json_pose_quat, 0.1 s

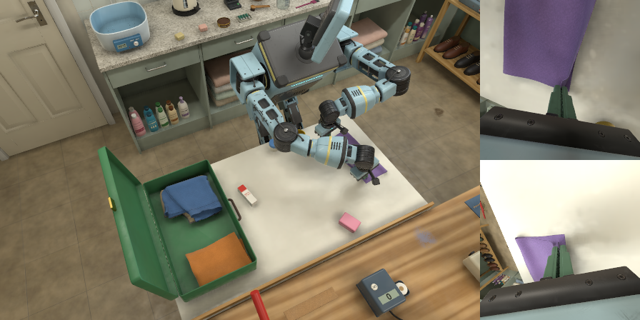R 620 49 24, -4 35 -94, 11 -93 -35, 3. L 371 21 23, -2 17 -99, 13 -98 -17, 1. Base. Camera 1108 -740 1240, -54 23 -81, 43 90 -3
{"right": {"position": [0.620, 0.049, 0.024], "rotation": [0.177, -0.982, -0.058, 0.010], "gripper": 0.003}, "left": {"position": [0.371, 0.021, 0.023], "rotation": [0.086, -0.994, -0.065, 0.005], "gripper": 0.001}, "base": [0.000, 0.000, 0.000]}

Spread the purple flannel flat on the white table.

{"right": {"position": [0.621, 0.047, 0.025], "gripper": 0.020}, "left": {"position": [0.370, 0.019, 0.024], "rotation": [0.085, -0.994, -0.064, 0.006], "gripper": 0.019}}
